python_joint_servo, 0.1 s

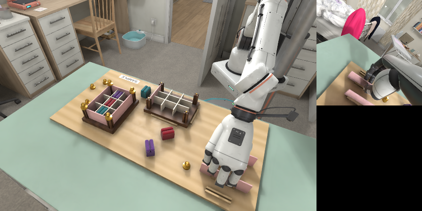R joints -48 31 84 -17 32 4, 557 555 64, 1 0 -100, 75 66 1, 12, tips 21 50 176, 34 83 178, 8 83 178, -14 57 94, -30 55 84. Torso joints 393. Camera 853 740 632, -25 -67 -70, -94 35 1
arm.servo_j([-0.832, 0.550, 1.461, -0.291, 0.561, 0.077])
arm.gripper.move(0.012)
arm.move_thumb(0.021, 0.050, 0.176)
arm.move_index(0.034, 0.083, 0.178)
arm.move_middle(0.008, 0.083, 0.178)
arm.move_ring(-0.014, 0.057, 0.094)
arm.move_little(-0.030, 0.055, 0.084)
torso.move(0.393)

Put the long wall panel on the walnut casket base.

arm.servo_j([-0.832, 0.552, 1.466, -0.292, 0.552, 0.084])
arm.gripper.move(0.011)
arm.move_thumb(0.021, 0.051, 0.176)
arm.move_ring(-0.014, 0.058, 0.094)
arm.move_little(-0.030, 0.056, 0.084)
